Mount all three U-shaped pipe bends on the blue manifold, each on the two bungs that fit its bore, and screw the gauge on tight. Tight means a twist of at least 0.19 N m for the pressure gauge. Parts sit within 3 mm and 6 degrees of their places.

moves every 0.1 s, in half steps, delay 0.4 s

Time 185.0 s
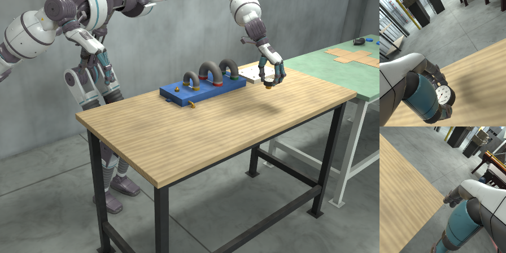C529 R413624579499600500584501445119t521486652i530630654m506630655e300635614 L590662678501600499427501569043t522473653i534410655m509410654e547572804

L392490503499530502500e494488523
L390488502501530503500e496488513
L389492504501532503500e497496510
L390486502499532502500e496488511
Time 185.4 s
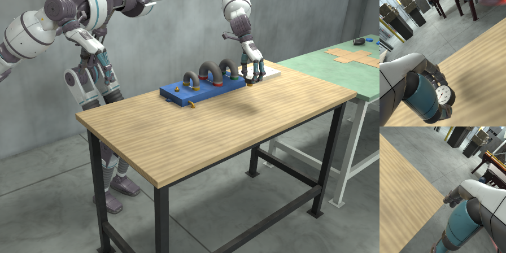C529 R413624579499600500584501445119t521486652i530630654m506630655e300635614 L568660679501600499444501583043t522473653i534410655m509410654e545570810

L391488505499530502500e497490503
L392486503501530503500e499486497
L389490504501530503500e500488494
L390488502499532502500e500490487
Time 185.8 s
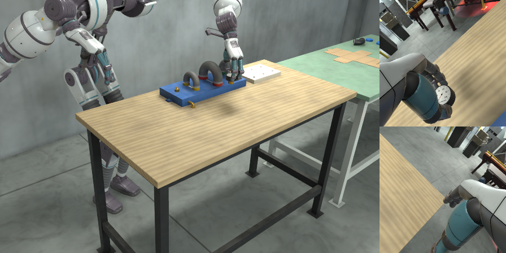C529 R413624579499600500584501445119t521486652i530630654m506630655e300635614 L545658679501600499464501593043t522473653i534410655m509410654e544568813

L390490502499532502500e501490484
L392494503501530503500e502490473
L392494503501530503500e504490470
L396504504501530503500e505494466
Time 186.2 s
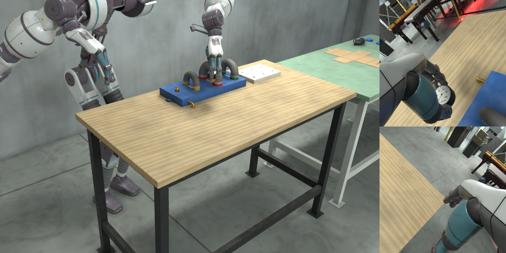C529 R413624579499600500584501445119t521486652i530630654m506630655e300635614 L522655679501600499485501599043t522473653i534410655m509410654e544566812

L411514503499526502500e504504461
L430520501499520502500
L455530502501514503500
L479522500
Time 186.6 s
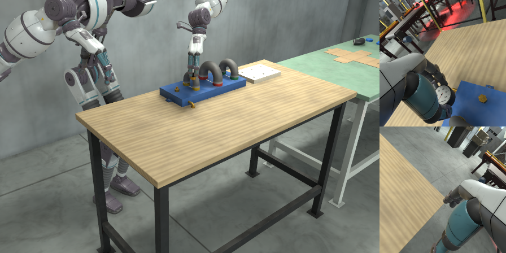C529 R413624579499600500584501445119t521486652i530630654m506630655e300634614 L499655680500600500507500600043t522473653i534410655m509410654e545564806

L493516502
L499508502
L500502500i498513497m500511497
hold
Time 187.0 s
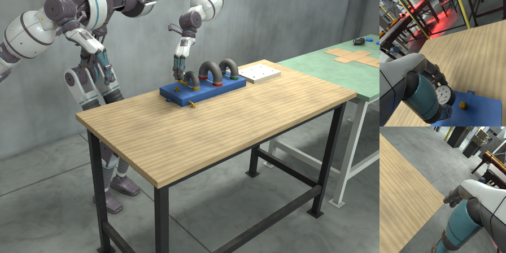C529 R413624579499600500584501445119t521486652i530630654m506630655e300634614 L489659680500600500518500598043t522473653i534410655m509410654e546567801

hold
hold
L496506507498502499500
L489512513
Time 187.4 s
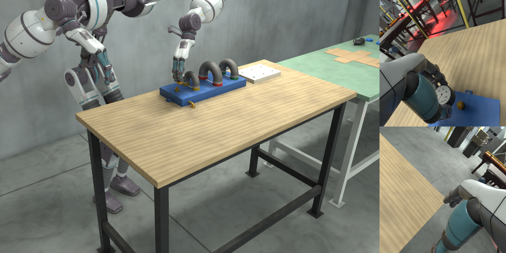C529 R413624579499600500584501445119t521486652i530630654m506630655e300635614 L489661680499600500518500598043t522473653i534410655m509410654e546568801

L488516517498500499500
L489516513
L492516510
L494516506
L496512505
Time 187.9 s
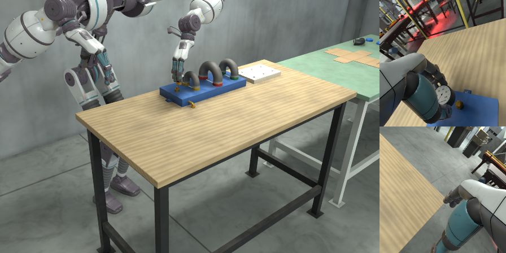C529 R413624579499600500584501445119t521486652i530630654m506630655e300635614 L488662682500600499518501598043t522473653i534410655m509410654e547571802

L499510502e501500498
L500508500
L498508499
L500508500
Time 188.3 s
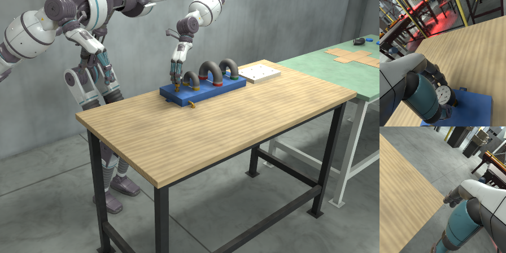C529 R413624579499600500584501445119t521486652i530630654m506630655e300635614 L486666683500600499518501598043t522473653i534410655m509410654e547574803

L500506500
Lt502479495m500511497
L501502503
hold
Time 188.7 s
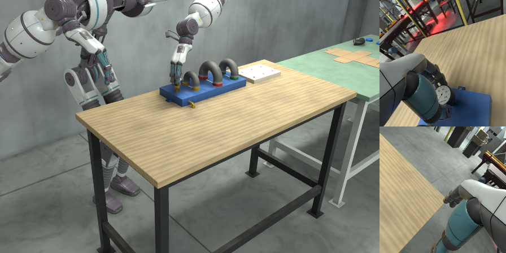C529 R413624579499600500584501445119t521486652i530630654m506630655e300635614 L486668684500600498518502598043t522473653i534410655m509410654e547575802

hold
L499504502500522500500
L499504502500542500500
L499504502500550500500
L501502503500548500500
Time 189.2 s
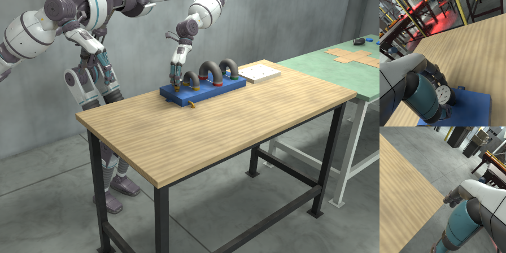C529 R413624579499600500584501445119t521486652i530630654m506630655e300635614 L486668683500600498518502598043t522473653i534410655m509410654e547575803

L501502503501544498500t503478495e499492483
L501502503501542498500e509548505
L501502503502542501500e512574508
L501502503502548501500
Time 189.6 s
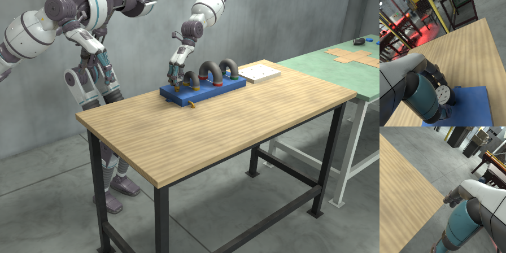C529 R413624579499600500584501445119t521486652i530630654m506630655e300634614 L486668683500600498548502588043t521473653i534410655m509410655e546562797

L499502502500560500500
L499502502500570500500
L499502504502580501500e504542442
L499502504503592499500
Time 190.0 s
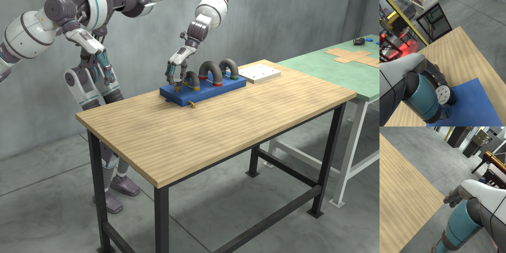C529 R413624579499600500584501445119t521486652i530630654m506630655e300635614 L486668683500600498573501568043t521473653i534409655m509410655e548574797

L499502502501600496500e495518398
L499502504501604496500e491508392
L499502504503604497500e486500388
L501502504503604497500e481496391
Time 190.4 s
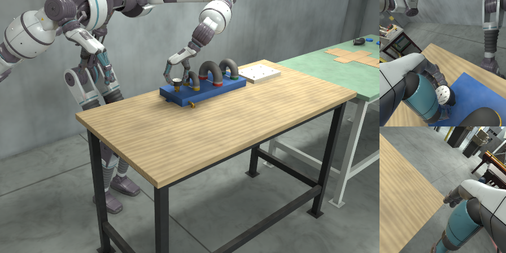C529 R413624579499600500584501445119t521486652i530630654m506630655e300634614 L486668683499600497598501518043t520473653i534410654m509410655e549584786

L501500504501604496500t506477495e477488396
L501500504502604494500e473470401
L501500504502604494500e471460409
L503500503500604494500e471462421
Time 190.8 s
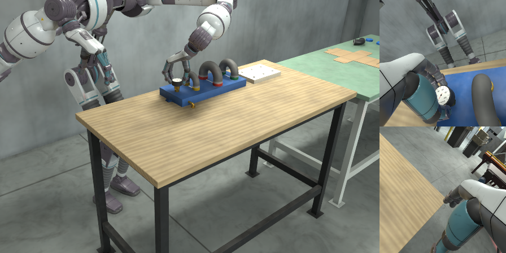C529 R413624579499600500584501445119t521486652i530630654m506630655e300634614 L486668683498600497584500446043t520474653i534411654m509411654e547585765

L503500503500604494500e473470434
L505500504500604494500e477470448
L505500504499594496500t502487498i499505499m500504499
L503500503499578496500t500499500i500499500m500499500e487474477
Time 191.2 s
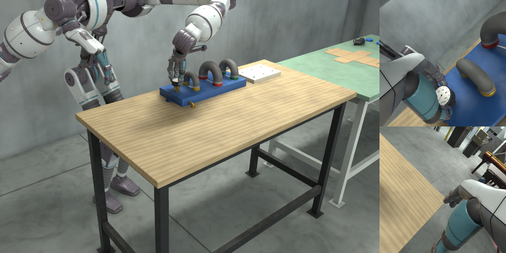C529 R412624579499600500584501445119t521486652i530630654m506630655e300634614 L485668683498600498525498403043t522475653i534411654m509412654e541580747

L504500501499552496500t499500500
L504500501499526497500t500499500i500499500m500498500
Lt500499500i500499500
Lt500499499i500498500m500498500
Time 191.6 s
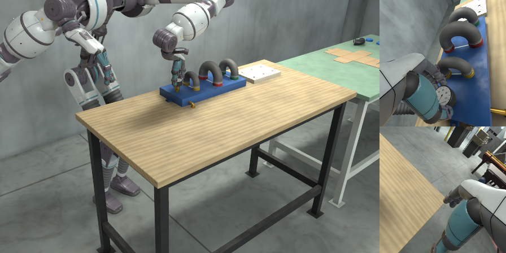C529 R413624579499600500584501445119t521486652i530630654m506630655e300634614 L486668684499600498459498409045t522477653i533411654m509412654e538575739

Lt499503499i500495500m500495500
Lm500494500
Li500497500
L499500497500494500500t499500500i500498500
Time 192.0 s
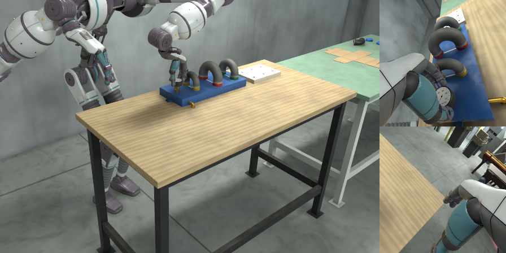C529 R413624579499600500584501445119t521486652i530630654m506630655e300634614 L486668684499600498449498414049t522479654i534409654m509410654e537573738

L497502495500486500500t500499500
L497502495500472500500
L499502497502458501500e503510503
L501500498502436501500
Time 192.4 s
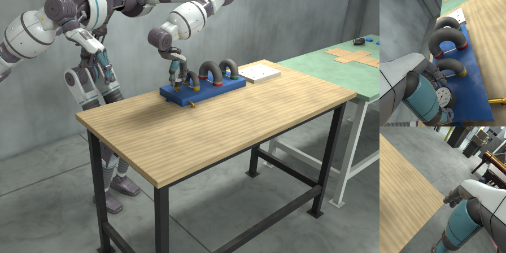C529 R413624579499600500584501445119t521486652i530630654m506630655e300634614 L486668684499600498450498413057t521481653i534405654m509404654e537574738

L500500500499412502500e517524533
L502502501499396502500e525526552
L504502501499390504500e528524568
L502500501501388504500
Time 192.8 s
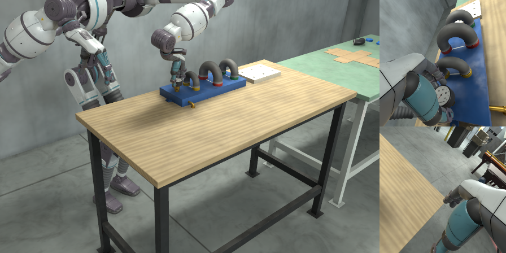C529 R413624579499600500584501445119t521486652i530630654m506630655e300635614 L485669683500600498479499402056t521480653i534404654m509404654e538576739

L500498500499388504500e530520594
L499502502499388504500e529514604
L501500503499388504500e526508614
L501500503498388506500e521504618
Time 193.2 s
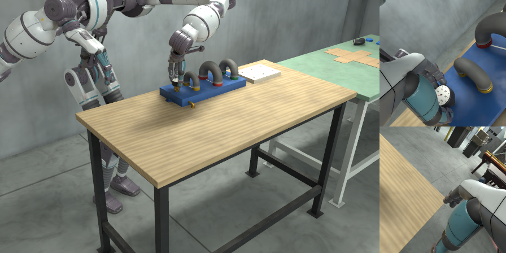C529 R413624579499600500584500445119t521486652i530630654m506630655e300635614 L486669683501600498553498415056t521480653i534404654m509404654e543581751

L502500501497388503500
L502500501497392503500e509484614
L499500502497398503500e502470597
L500498500497408503500e499454582
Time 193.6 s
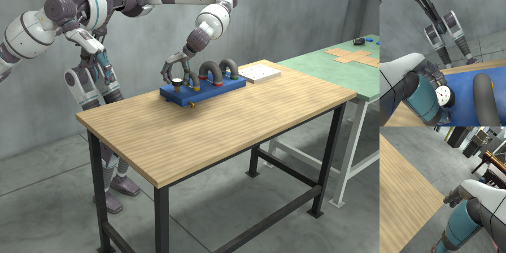C529 R413624579499600500584500445119t521486652i530630654m506630655e300635614 L486669683501600499598499480056t521480653i534404654m509404654e548582772

L497498501495428503500
L499500502495446503500e493452534
L500498500497454501500
L500498500498456499500
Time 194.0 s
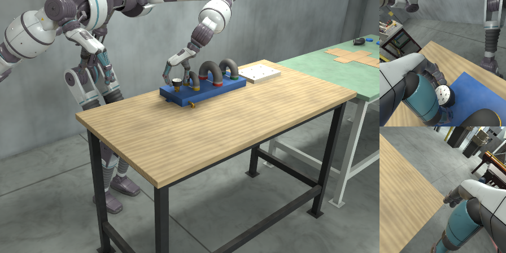C529 R413624579499600500584500445119t521486652i530630654m506630655e300634614 L486669683501600500586499552056t521480653i534404654m509404654e548576791

L497500501500458500500e496470511
L497498501497458501500e500516525
L499500502497456501500e506560540
L501500503498454499500
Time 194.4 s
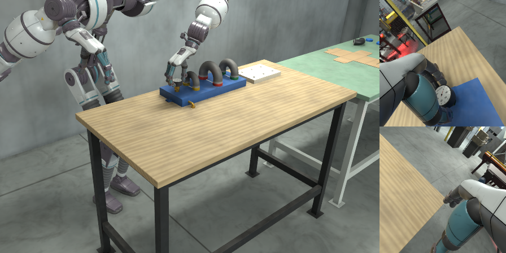C529 R413624579499600500584501445119t521486652i530630654m506630655e300634614 L486669683500600499561501579056t521480653i534404654m509404654e546564794

L502502501500454500500
L501500498500450500500
L498500499500438500500
L498500499498426499500
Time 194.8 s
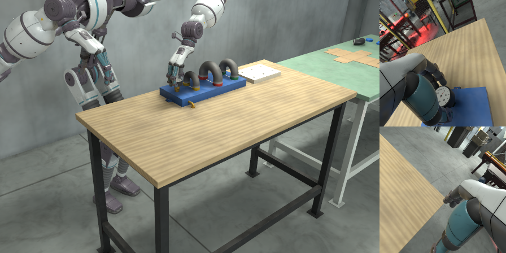C529 R413624579499600500584501445119t521486652i530630654m506630655e300635614 L486669683499600499533501594056t521480653i534404654m509404654e547572800

L500500500499416497500e504570463
L500500500501406498500
L499498497501400498500e502556396
L496502499501400498500e496552375
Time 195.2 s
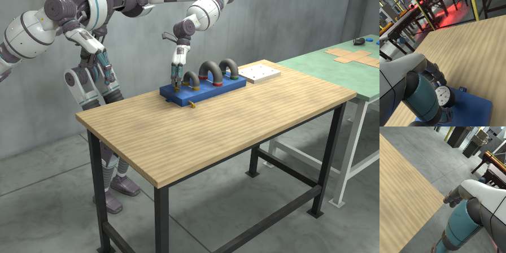C529 R413624579499600500584501445119t521486652i530630654m506630655e300635614 L486669683499600499490501599056t521480653i534404654m509404654e548587803

L496500499503404499500e489532364
L498500499503400499500e480538361
L498500499505396497500t500499500i500501500m500501500e472544365
L498502499505406497500t500495500i500504500m500505500e474498374
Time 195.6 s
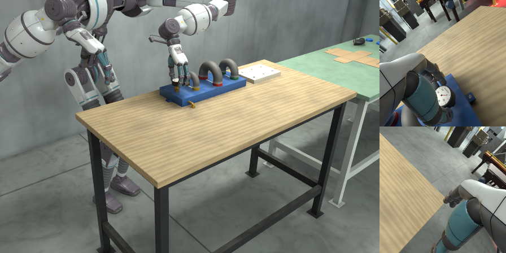C529 R413624579499600500584501445119t521486652i530630654m506630655e300634614 L486669683498600497428500570056t521480653i534404654m509404654e548599785

L498500499505426497500e480442395
L500498500505456497500i500504500m500505500e486444432
L499496502505482497500t500502500i500504500m500505500
Li500504500m501500500
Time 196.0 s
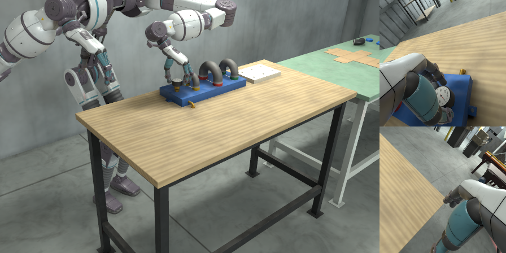C529 R413624579499600500584501445119t521486652i530630654m506630655e300634614 L486669683498600496400498506053t521479653i534406654m509406654e544604761

Li500504500m500499500
L498500499502504501500t501492500i500502500m500504499
L498502499502530501500t501482498i499505499m499508498e507474517
L498502499500560500500t502476496i499510498m499512497
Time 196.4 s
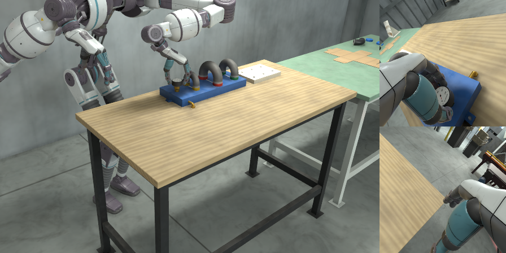C529 R413624579499600500584501445119t521486652i530630654m506630655e300635614 L486669683500600497401500485049t521479653i534410654m509409655e543598752

L499500502500586500500m500511497e523438573
L501500503498602499500t502477495i499512497m500513496e522436600
L502500501498610499500e524438628
L502500501498612499500t501477495e519444643
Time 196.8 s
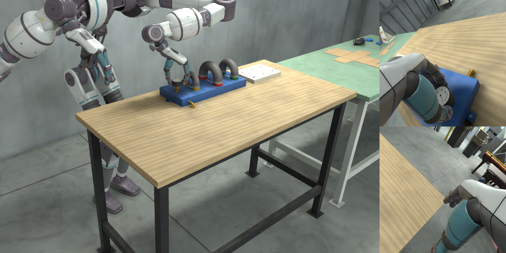C529 R413624579499600500584501445119t521486652i530630654m506630655e300634614 L486669683500600498400500507044t521475653i534411654m508410654e544593756

L504500501498610499500i498511498m500512497
L504500501497608501500e498450621
L504500501497602501500e492434588
L502502501497596503500e486416544
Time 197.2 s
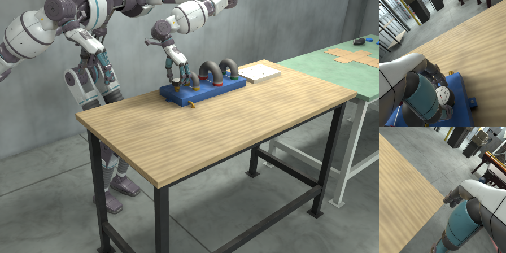C529 R413624579499600500584500445119t521486652i530630654m506630655e300635614 L485669683500600500433500574043t522475653i534412654m508411654e548579778

L504500499497578503500
L504500499497548503500t499477495
L504500499499524502500
L503500499499516502500
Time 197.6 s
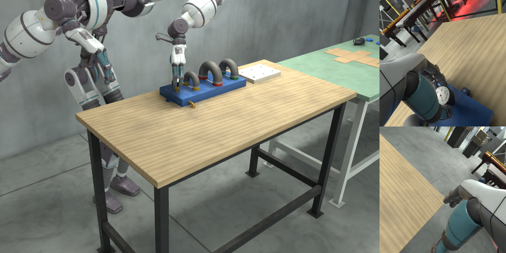C529 R413624580499600500584501445119t521486652i530630654m506630655e300635614 L485669683501600499501501600043t523475653i533412654m508411655e547565794

L503500497499514502500
L503500497500514500500
L503500499500514500500
L503500499500512500500
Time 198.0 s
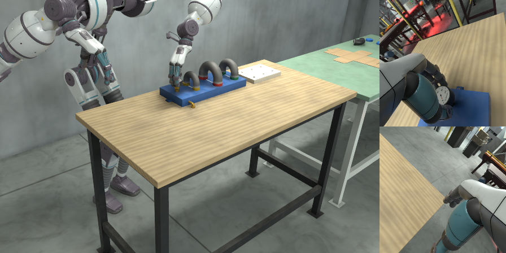C529 R413624579499600500584501445119t521486652i530630654m506630655e300634614 L485669683500600498527502596043t523475653i534412655m508411655e544554791

L503500499500512500500t498477495e485462474
L503500499500514500500e483460469
L503500499500514500500e480458464
L501502498502514501500e476450457
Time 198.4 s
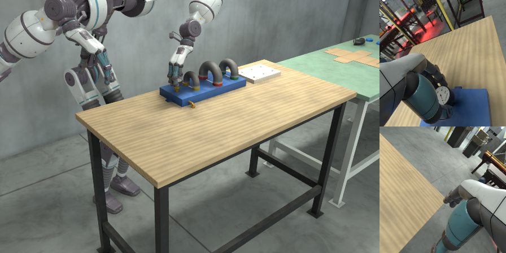C529 R413624579499600500584501445119t521486652i530630654m506630655e300634614 L485669683500600498536502593043t523475653i534412655m508411655e542546786

L501500498502514501500e469444448
L506500496498512499500e472454457
L508502494499512497500e497496491
L508500496500514500500t498478495i499511498e519534521
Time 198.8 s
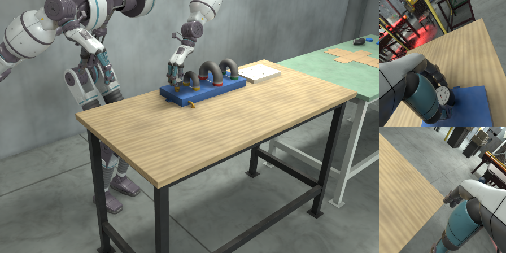C529 R413624579499600500584501445119t521486652i530630654m506630655e300634614 L485669683500600498546501589043t522475653i534412655m508411655e538537779

L503502497499524502500e543580556
L503502497499536502500
L503500499499542502500t496478495i499509498m500510497
L503500497500544500500
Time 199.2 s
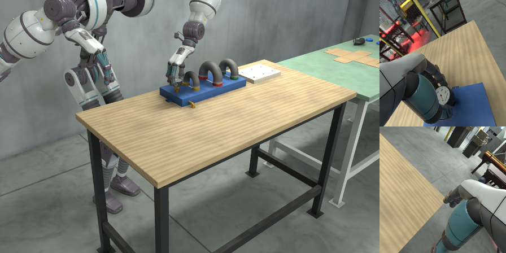C529 R412624579499600500584500445119t521486652i530630654m506630655e300634614 L485669683501600498554501584043t523475653i534412655m509411655e536534776

L503500497500546500500t497480496e521588513
L503500497500562500500e516578490
L503500497500584500500e510572455
L501500496502600501500e505556426
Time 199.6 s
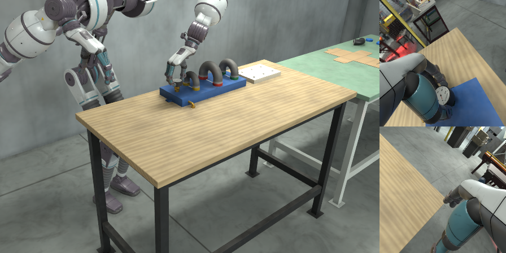C529 R413624580499600500584500445119t521486652i530630654m506630655e301635614 L485669683500600498575501566043t521475653i534412655m509411655e545558788

L502500494503608499500e497538400
L500500494501612498500e488520387
L499500496501612496500e481504384
L499500496501612496500e473498382
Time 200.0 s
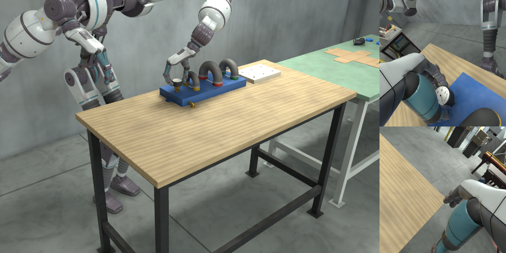C529 R413624580499600500584501445119t521486652i530630654m506630655e300635614 L486669684500600497599501516043t520475653i534412655m509410655e548573782

L497498495501612496500e469488389
L497498495501612496500
L497498495502612494500e465478409
L497498497500612494500e463472419
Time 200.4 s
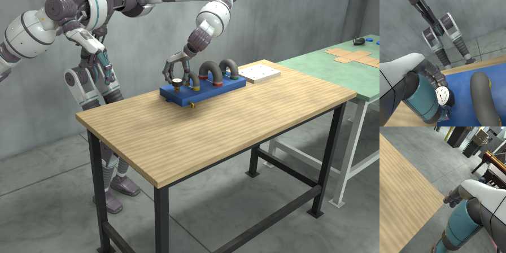C529 R413624579499600500584501445119t521486652i530630654m506630655e300634614 L486669683499600497580499440043t520475653i535412655m509410655e545575760

L497498497500612494500e465468432
L496498499499602496500t500490498i499504499m500506498
L496498499499586496500t501500500i500501500m500500501e482470471
L496498499499558497500t500501500i500499500m500499500
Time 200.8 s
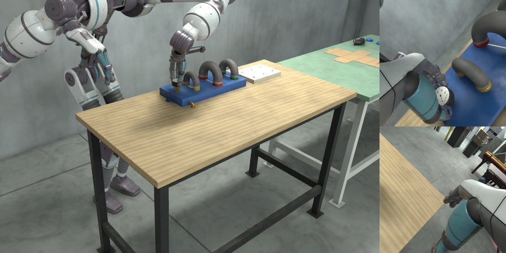C529 R413624579499600500584501445119t521486652i530630654m506630655e300634614 L486669683498600498511498401043t520475653i534412654m509410655e539572742

L496498499499528497500
Lt499501500m500499500
Li499500500m500499500
Lt500505500i500496500m500495500
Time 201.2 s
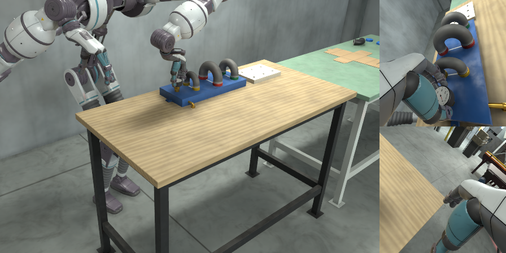C529 R413624579499600500584501445119t521486652i530630654m506630655e300634614 L486669683499600499452498412046t521477653i535411655m509409655e535567735

L500498500t500504500i499493500m500494499
Lt501502500m500497500
L500500500500494500500i499498500
L500500500500468500500m500501500
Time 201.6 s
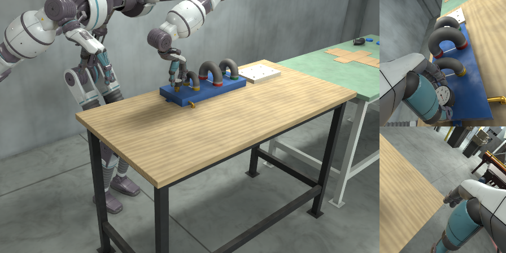C529 R413624579499600500584501445119t521486652i530630654m506630655e300634614 L486669683500600498449498414050t520478653i534408655m509407655e535567735

L502500501499438502500i500501500e512520516
L502502501501412503500
L502502501501398503500e526528544
L502502501501390503500e528526555
